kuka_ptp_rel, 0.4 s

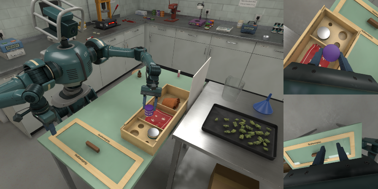R joints 113 85 -97 125 -79 102 -48, 327 -357 171, 0 0 -100, -100 0 0, 36. L joints 90 26 -85 71 -80 72 -26, 596 65 142, 15 -41 -90, -94 -35 0, 49. Torso joints 402. Base. Camera 971 -550 763, -46 66 -59, 82 57 0

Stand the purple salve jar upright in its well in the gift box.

R: PTP_REL {A1 0.01, A2 -0.05, A3 0.01, A4 0.00, A5 0.02, A6 0.01, A7 0.05}
L: PTP_REL {A1 -1.46, A2 -14.03, A3 1.01, A4 -11.36, A5 2.28, A6 2.87, A7 -13.42}
L: GRIP(40.4)
